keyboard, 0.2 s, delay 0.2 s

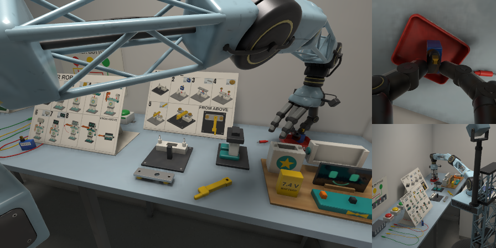R 449 299 620, -5 100 -3, -97 -5 -24, 14, tips 0 -20 175, 30 95 176, 0 17 177, -30 95 177. Base. Camera 369, 0 41 91, 100 0 0

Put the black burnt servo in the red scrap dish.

> f6 x13
